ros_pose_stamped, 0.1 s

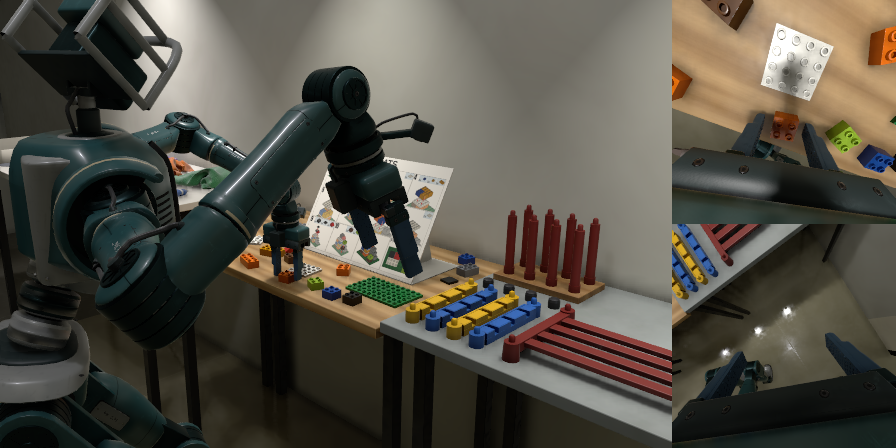R 348 -470 321, 34 0 -94, 0 -100 0, 110. L 459 281 21, 0 -1 -100, 53 -85 1, 53. Base. Camera -17 -1174 584, 37 89 -28, 92 -39 -1
right_pose: {position: {x: 0.3476, y: -0.4698, z: 0.3207}, orientation: {x: 0.985, y: 0.000, z: 0.170, w: 0.001}}
right_gripper: {position: 0.1100}
left_pose: {position: {x: 0.4587, y: 0.2807, z: 0.0211}, orientation: {x: 0.961, y: 0.277, z: -0.001, w: 0.005}}
left_gripper: {position: 0.0531}
base: {forward: 0.0000, left: 0.0000, turn_left: 0.000}

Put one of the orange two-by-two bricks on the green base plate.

right_pose: {position: {x: 0.3476, y: -0.4697, z: 0.3207}, orientation: {x: 0.985, y: 0.000, z: 0.170, w: 0.001}}
left_pose: {position: {x: 0.4584, y: 0.2808, z: 0.0209}, orientation: {x: 0.961, y: 0.277, z: -0.001, w: 0.005}}
left_gripper: {position: 0.0131}
